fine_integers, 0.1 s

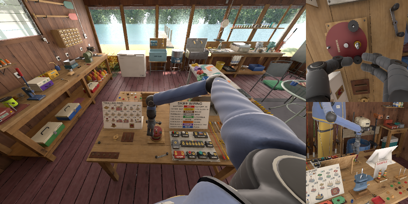R 670 -236 103, -1 0 -100, -83 56 1, 20, tips 0 -22 158, 15 21 160, -15 21 160. Base. Camera 137 -39 934, 72 -28 -63, -37 -93 0
66976,-23612,10268,14658,-27732,-53,2042,0,-2200,15837,1517,2085,15963,-1517,2099,15975,0,0,0

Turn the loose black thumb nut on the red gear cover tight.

66987,-23638,10306,20125,-24129,44,1262,0,-1749,15837,1517,1684,15963,-1517,1649,15975,1,6,2
